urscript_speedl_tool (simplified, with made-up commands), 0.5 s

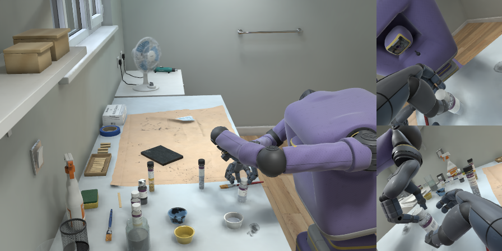R 197 753 1398, 15 37 -92, -98 -3 -17, 55, tips 17 5 106, 26 76 106, 7 76 106. L 207 729 1345, -1 100 0, -100 -1 -8, 20, tips 14 -17 105, 26 -53 106, 7 -53 106. Camera 828, 0 35 94, 100 1 0

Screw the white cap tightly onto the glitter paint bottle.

right: speedl(in_tool([-0.010, 0.011, -0.012, 0.14, -0.12, -0.20]), a=5)
right: rq_move(118)
right: set_thumb([-0.001, 0.011, 0.000])
right: set_index([0.000, -0.011, 0.000])
right: set_middle([0.000, -0.013, 0.000])
left: speedl(in_tool([-0.013, 0.009, 0.003, 0.00, 0.00, -0.14]), a=5)
left: rq_move(188)
left: set_thumb([-0.001, 0.037, 0.006])
left: set_index([0.000, -0.024, 0.008])
left: set_middle([0.000, -0.018, 0.006])
